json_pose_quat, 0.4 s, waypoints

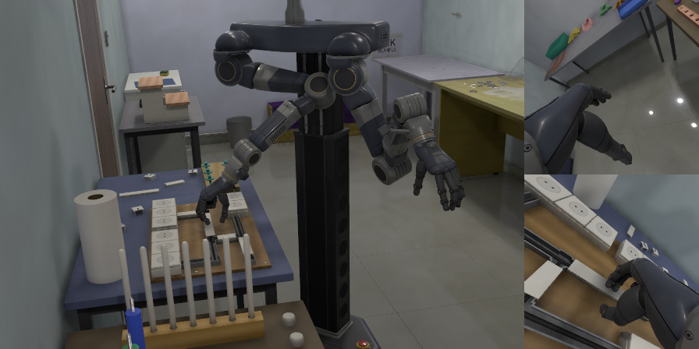R 323 -134 41, 4 -2 -100, 71 -70 4, 30, tips 15 22 124, 23 67 124, 6 68 124, -10 40 66, -21 39 60. L 265 539 215, 0 0 -100, -50 -87 0, 96, tips 15 12 123, 21 -106 124, 4 -106 125, -13 -107 122, -28 -104 102. Base. Camera 1607 1015 772, -76 -56 -33, -58 81 -6
{"right": {"position": [0.323, -0.134, 0.041], "rotation": [0.015, 0.923, 0.385, 0.014], "gripper": 0.030, "thumb": [0.015, 0.022, 0.124], "index": [0.023, 0.067, 0.124], "middle": [0.006, 0.068, 0.124], "ring": [-0.010, 0.040, 0.066], "little": [-0.021, 0.039, 0.060]}, "left": {"position": [0.265, 0.539, 0.215], "rotation": [0.001, -0.967, 0.256, -0.001], "gripper": 0.096, "thumb": [0.015, 0.012, 0.123], "index": [0.021, -0.106, 0.124], "middle": [0.004, -0.106, 0.125], "ring": [-0.013, -0.107, 0.122], "little": [-0.028, -0.104, 0.102]}, "base": [0.000, 0.000, 0.000]}

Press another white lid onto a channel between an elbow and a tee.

{"right": {"position": [0.319, -0.133, 0.045], "rotation": [-0.004, 0.923, 0.384, -0.001], "gripper": 0.045, "thumb": [0.015, 0.021, 0.124], "index": [0.024, 0.082, 0.127], "middle": [0.006, 0.080, 0.128], "ring": [-0.010, 0.040, 0.065], "little": [-0.022, 0.039, 0.059]}, "left": {"position": [0.267, 0.539, 0.215]}}
